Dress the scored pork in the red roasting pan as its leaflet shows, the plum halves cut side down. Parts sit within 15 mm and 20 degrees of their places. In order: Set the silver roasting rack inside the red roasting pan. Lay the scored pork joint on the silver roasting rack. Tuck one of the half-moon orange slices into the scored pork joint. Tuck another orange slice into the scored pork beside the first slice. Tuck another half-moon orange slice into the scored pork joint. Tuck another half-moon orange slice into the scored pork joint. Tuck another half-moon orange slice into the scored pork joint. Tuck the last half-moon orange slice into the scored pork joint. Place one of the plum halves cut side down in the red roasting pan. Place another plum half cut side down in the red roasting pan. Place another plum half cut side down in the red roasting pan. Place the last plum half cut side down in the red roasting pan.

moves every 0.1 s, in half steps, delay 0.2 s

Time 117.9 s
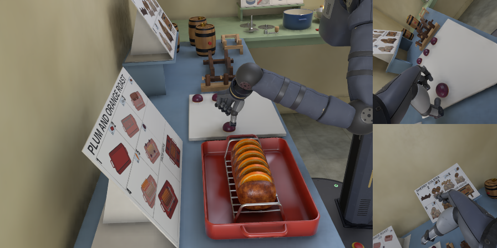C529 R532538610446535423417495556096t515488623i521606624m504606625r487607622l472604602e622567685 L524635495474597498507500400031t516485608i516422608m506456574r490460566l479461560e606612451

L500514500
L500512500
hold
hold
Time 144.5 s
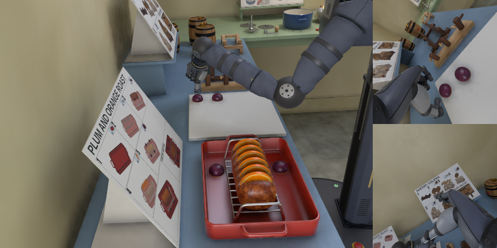C529 R532538610446535423417495556096t515488623i521606624m504606625r487607622l472604602e622567685 L500630552474596503490500400030t516484607i516422608m506456574r490460566l479461559e566605481

hold
L500512498
L498526500
L498536500500502498500
L498538500
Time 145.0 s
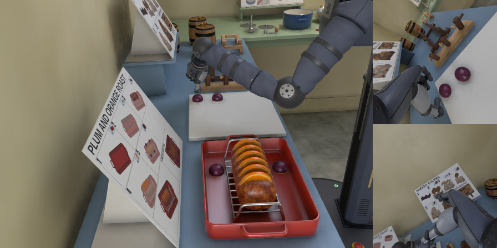C529 R532538610446535423417495556096t515488623i521606624m504606625r487607622l472604602e622567685 L500631552474596503490500400030t516484607i516422608m506456574r490460566l479461559e566606481

L500532500
L500522500
L502516500
L502512500
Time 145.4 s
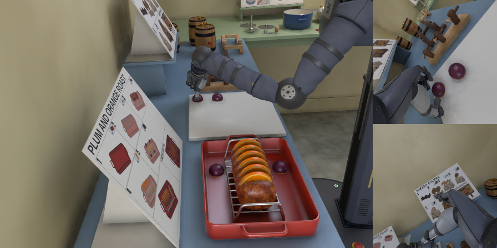C529 R532538610446535423417495556096t515488623i521606624m504606625r487607622l472604602e622567685 L499639552475597503489500401030t516484607i516422608m506456574r490460566l479461559e568607482

L500506500
L498502500
hold
L500500500
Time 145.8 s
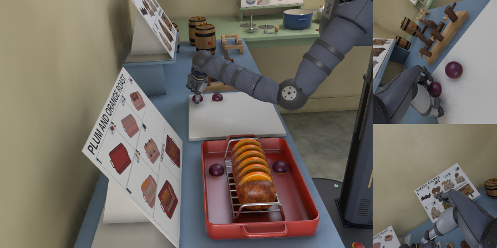C529 R532538610446535423417495556096t515488623i521606624m504606625r487607622l472604602e622567685 L500641552474597503489500401030t516484607i516422608m506456574r490460566l479461559e568608482

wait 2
Lt501496499i501505500
hold
Li501505500
Lt500496500i500505500
Li500505500
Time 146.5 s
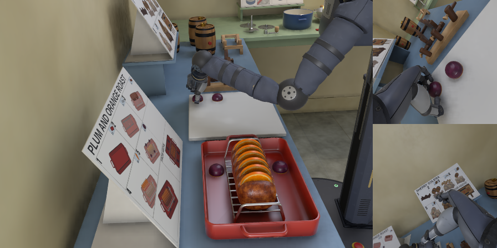C529 R532538610446535423417495556096t515488623i521606624m504606625r487607622l472604602e622567685 L500641552474597503489500401025t517481607i517426608m506456574r490460566l479461559e568608482

Lt500499500i500501500
Lt500499499i500502499m500500499r500500499
Lm500500497r500500497l500499498
Lt500497499i500504499l501500497
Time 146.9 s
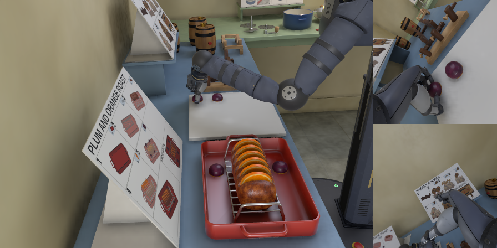C529 R532538610446535423417495556096t515488623i521606624m504606625r487607622l472604602e622567685 L500641552474597503489500401023t516480607i517428608m506456574r490460566l479461559e568608482

Lm500500497r500500497
L500496500m500500497r500500497l501500498
L500488500m500500497l500499498
L500482500i501504499m500500497r500499498
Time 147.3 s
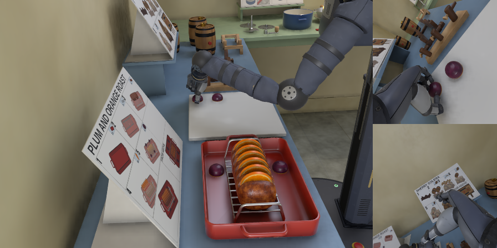C529 R532538610446535423417495556096t515488623i521606624m504606625r487607622l472604602e622567685 L500641552474597503489500401022t516479607i517429608m506456570r490460562l479461556e568608482

L500478500
L508474490
L521470475
L539474452
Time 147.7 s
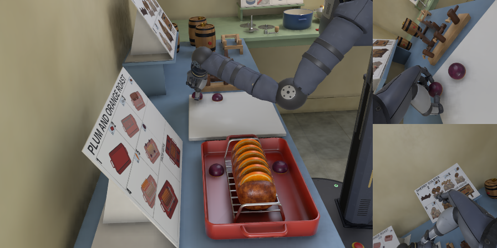C529 R532538610446535423417495556096t515488623i521606624m504606625r487607622l472604602e622567685 L500637552474597503489500401021t517479607i517429608m506456567r490459561l479460555e568607482

L555480434500498500500e548516440
L565486422
L570490419500498500500
L570492417
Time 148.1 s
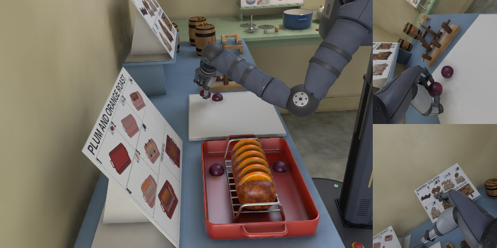C529 R532538610446535423417495556096t515488623i521606624m504606625r487607622l472604602e622567685 L511632539474596503490500400021t517479607i517429608m506456567r490459561l479460555e577609469

L568494417500498500500
L568494417
L568494419500498502500e582482424
L568496419e587474429
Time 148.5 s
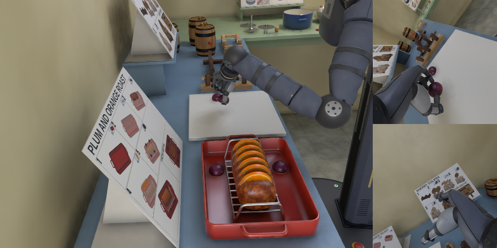C529 R532538610446535423417495556096t515488623i521606624m504606625r487607622l472604602e622567685 L524630523473596502492500400021t517479607i517429608m506456567r490459561l479460555e588609455

L568496417500498500500e591464431
L565494416e592454434
L563494416500498500500e596452444
L558496411e597452458
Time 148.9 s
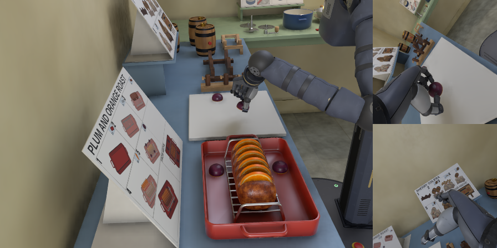C529 R532538610446535423417495556096t515488623i521606624m504606625r487607622l472604602e622567685 L538629506472596503493501400021t517479607i517429608m506456567r490459561l479460555e607603439

L553496408498498500500e597460474
L546494404
L539494401500498500500
L530496397500496500500
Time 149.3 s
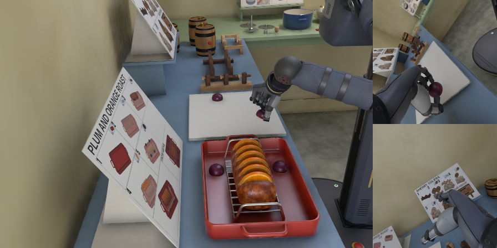C529 R532538610446535423417495556096t515488623i521606624m504606625r487607622l472604602e622567685 L552627484471596502494500400021t517479607i517429608m506456567r490459561l479460555e633591429

L522496395
L513496393498498500500
L507496392498498500500
L501496393500496500500
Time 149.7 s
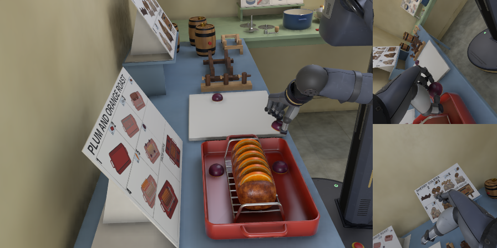C529 R532538610446535423417495556096t515488623i521606624m504606625r487607622l472604602e622567685 L557626462469595502496500400021t517479607i517429608m506456567r490459561l479460555e644588430

L493494393
L489496394500498500500
L487498394498498502500
L487504394
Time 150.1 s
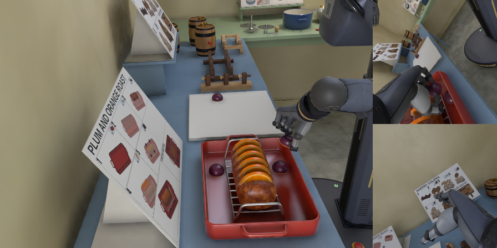C529 R532538610446535423417495556096t515488623i521606624m504606625r487607622l472604602e622567685 L556625439469595502498501400021t517479607i517429608m506456567r490459561l479460555e642585428

L487510394498498500500
L488522398e460478478
L490542408e457482481
L493558432e461494488
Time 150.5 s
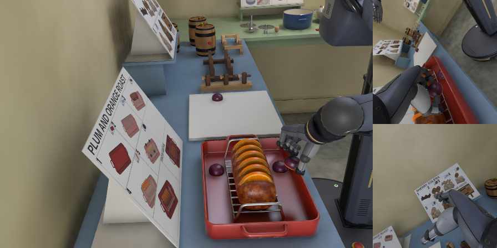C529 R532538610446535423417495556096t515488623i521606624m504606625r487607622l472604602e622567685 L553627416468595501499501400021t517479607i517429608m506456567r490459561l479460555e635582424

L496566464e473506500
L499558488e485512505
L500538500e493510506
L500524502
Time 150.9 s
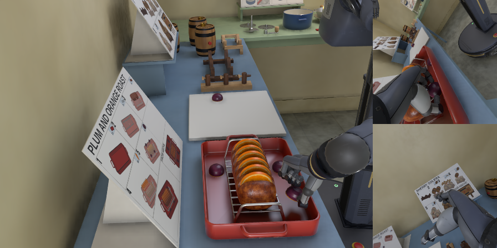C529 R532538610446535423417495556096t515488623i521606624m504606625r487607622l472604602e622567685 L552638407468595501499501400021t517479607i517429608m506456567r490459561l479460555e629582423

L500518502500498500500
L500514500
hold
hold
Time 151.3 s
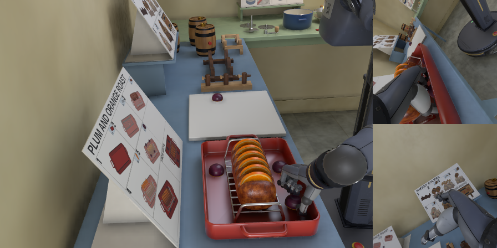C529 R532538610446535423417495556096t515488623i521606624m504606625r487607622l472604602e622567685 L552643407468595501500501400021t517479607i517429608m506456567r490459561l479460555e627583424

hold
Le499508504
Le497524513
Le492536520
Le488536521
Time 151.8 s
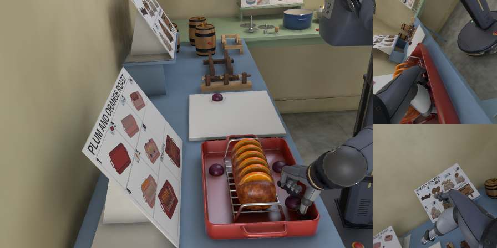C529 R532538610446535423417495556096t515488623i521606624m504606625r487607622l472604602e622567685 L552643407468595500500500400021t517479607i517429608m506456567r490459561l479460555e627586425

hold
hold
hold
Lt501499499i500502499
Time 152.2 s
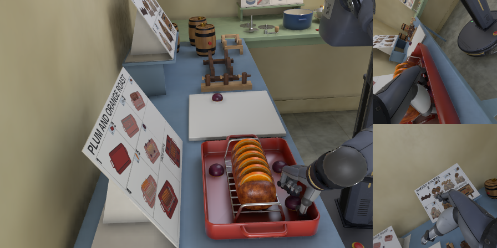C529 R532538610446535423417495556096t515488623i521606624m504606625r487607622l472604602e622567685 L552644407468595501500500400021t517479607i517429608m506456567r490459561l479460555e625590428

Lt500499500i500501500
Lt500502500i500499500
Lt499503500i500497500
Lt498504500i500496500
Lt499505501i499493500m500500501r500500501l500500501
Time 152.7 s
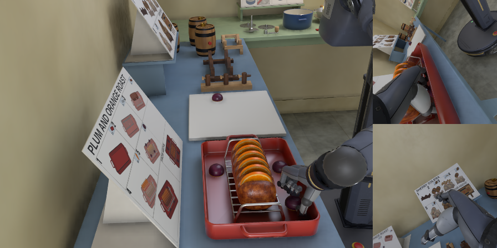C529 R532538610446535423417495556096t515488623i521606624m504606625r487607622l472604602e622567685 L552644407468595501500500400022t517480607i517429608m506456567r490459561l479460555e625590428

Lt500503501m500500504r500500502l500500502
Lm500500505r500501503l500501504
Lm500500505r500501503
hold
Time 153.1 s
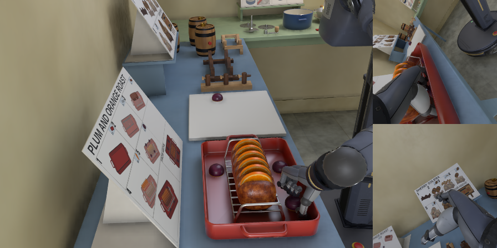C529 R532538610446535423417495556096t515488623i521606624m504606625r487607622l472604602e622567685 L552644407468595500500500400030t516485607i516422608m506456569r491459562l479460556e625590428

L500496500m500500502r500500502l500500501
L500488500
L500474500
L500462500
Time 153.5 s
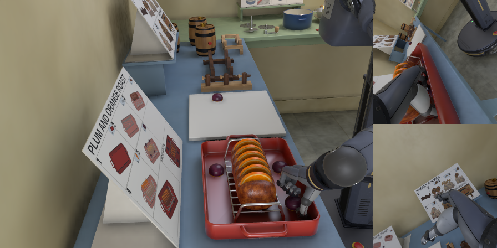C529 R532538610446535423417495556096t515488623i521606624m504606625r487607622l472604602e622567685 L552643407468595500500500400031t516485608i516421608m506456573r491460565l479461559e625590428

L500452500
L500446502
L500450502
L500464500
